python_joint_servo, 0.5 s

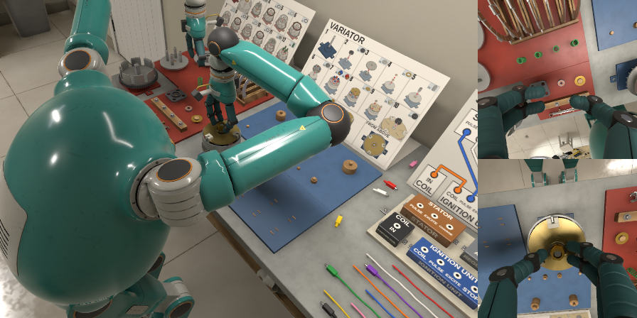R joints 117 41 -58 120 -74 102 -160, 336 -3 989, -1 0 -100, 3 100 0, 27, tips 0 -23 145, 12 21 146, -12 22 146. L joints 129 87 -79 118 -65 96 -48, 418 244 1029, 0 0 -100, -31 -95 0, 32, tips 0 25 130, 12 -24 131, -12 -24 131. Torso joints 397. Base. Camera -118 -645 1644, 44 55 -71, 80 -60 4
right.servo_j([2.050, 0.707, -1.011, 2.086, -1.288, 1.774, -2.799])
right.gripper.move(0.027)
right.move_thumb(0.000, -0.023, 0.145)
right.move_index(0.012, 0.021, 0.146)
right.move_middle(-0.012, 0.022, 0.146)
left.servo_j([2.245, 1.526, -1.371, 2.060, -1.129, 1.675, -0.838])
left.gripper.move(0.032)
left.move_thumb(0.000, 0.025, 0.130)
left.move_index(0.012, -0.024, 0.131)
left.move_middle(-0.012, -0.024, 0.131)
torso.move(0.397)
base.move(0.000, 0.000, 0.000)

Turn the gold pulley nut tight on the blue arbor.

right.servo_j([2.050, 0.708, -1.012, 2.086, -1.288, 1.774, -2.797])
right.gripper.move(0.012)
right.move_thumb(0.000, -0.015, 0.145)
right.move_index(0.012, 0.013, 0.146)
right.move_middle(-0.012, 0.013, 0.146)
